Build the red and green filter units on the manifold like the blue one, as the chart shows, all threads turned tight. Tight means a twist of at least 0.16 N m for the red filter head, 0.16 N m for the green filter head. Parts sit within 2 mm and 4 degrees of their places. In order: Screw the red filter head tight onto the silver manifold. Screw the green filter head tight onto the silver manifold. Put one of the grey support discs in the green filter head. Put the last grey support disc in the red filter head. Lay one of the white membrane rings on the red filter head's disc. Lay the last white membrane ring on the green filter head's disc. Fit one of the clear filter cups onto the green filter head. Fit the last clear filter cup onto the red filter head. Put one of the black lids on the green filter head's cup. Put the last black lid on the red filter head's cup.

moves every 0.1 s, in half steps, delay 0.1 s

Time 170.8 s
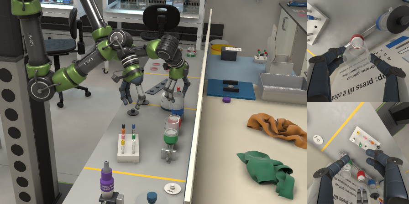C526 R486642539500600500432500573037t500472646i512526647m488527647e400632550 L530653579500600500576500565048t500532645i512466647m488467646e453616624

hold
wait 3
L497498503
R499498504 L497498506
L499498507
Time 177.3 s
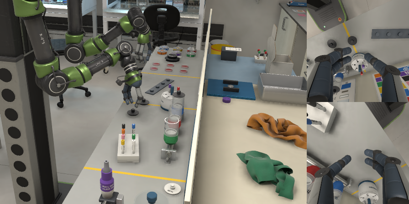C526 R482673604500600499432501573031t500476645i512523647m488523647e406631559 L491644677500600499558500581029t500524646i512477646m488478646e408632659

R489558623 L455488606503492500500
R490554613 L464492580
R492546600 L474494556
R492534575 L484496530
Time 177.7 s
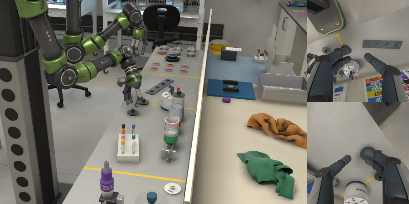C526 R481682623500600499432501573031t500476645i512523647m488523647e412628570 L485642693500600500555500583029t500524646i512477646m488478646e405631656

R494522551
R495512527
hold
hold
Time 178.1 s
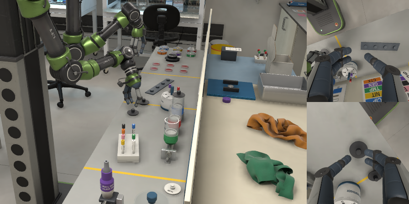C526 R480686632500600500432500573031t500476645i512523647m488523647e415626576 L484642696500600500555500584029t500524646i512477646m488478646e405631656

L499498499
hold
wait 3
R499498496 L497498494
hold
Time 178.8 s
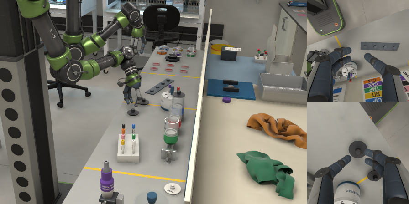C526 R480686632500600500432500573031t500476645i512523647m488523647e416626577 L484642696500600501555499584029t500524646i512477646m488478646e405631656

hold
hold
hold
R499508499t500502500i500498500m500498500
R500518500t500509497i500492498m500493498
